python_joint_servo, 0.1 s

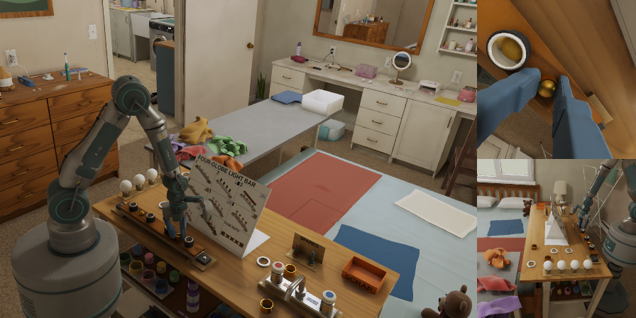R joints 26 28 136 -14 12 133, 378 -179 862, 6 -8 -99, 57 -81 10, 22. Torso joints 187. Base. Camera -484 -1060 1863, 72 52 -46, 62 -78 7
arm.servo_j([0.445, 0.481, 2.371, -0.241, 0.206, 2.314])
arm.gripper.move(0.022)
torso.move(0.187)
base.move(0.000, 0.000, 0.000)

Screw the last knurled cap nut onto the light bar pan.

arm.servo_j([0.444, 0.484, 2.373, -0.272, 0.195, 2.346])
arm.gripper.move(0.012)
